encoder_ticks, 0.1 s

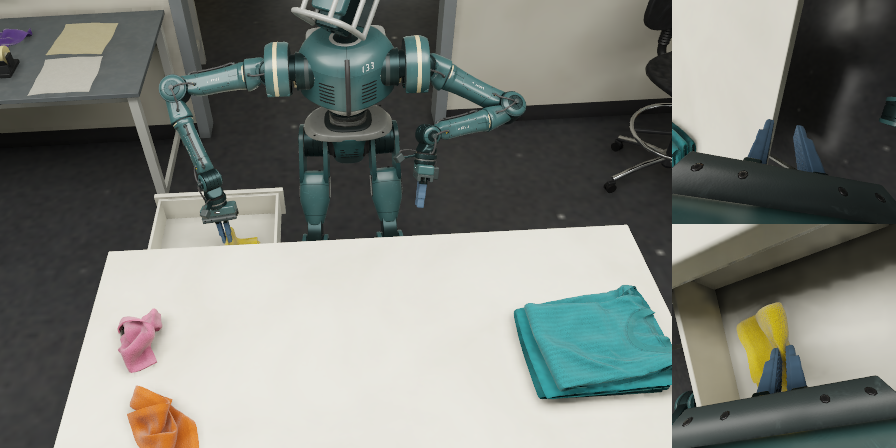R joints 34 86 -80 109 62 -28 -144, 343 -413 729, 33 14 -93, 1 -99 -14, 8. L joints 24 66 -51 143 29 -74 -21, 362 205 872, 54 -14 -83, -84 -1 -55, 29. Torso joints 385. Base. Camera 1829 -28 2281, -70 -1 -71, 2 100 -4
2430,3028,1143,3283,2755,1730,409,8,2320,2795,1468,3680,2384,1206,1806,29,385,0,0,2048

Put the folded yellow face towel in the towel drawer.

2423,3020,1137,3243,2796,1755,357,0,2320,2795,1468,3680,2384,1206,1806,29,385,0,0,2048
